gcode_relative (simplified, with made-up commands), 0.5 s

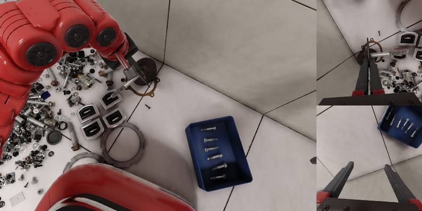R 448 -396 261, 8 -5 -100, 59 81 0, 80. L 547 152 207, 19 -16 -97, -84 49 -25, 3. Camera 319 -5 728, 28 9 -96, 38 -92 2

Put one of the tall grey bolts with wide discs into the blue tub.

T1 G91 G1 X0.0 Y0.1 Z0.0
T2 G91 G1 X-35.7 Y-110.8 Z1.7 A-2.5 B0.8 C-14.3 S0.1
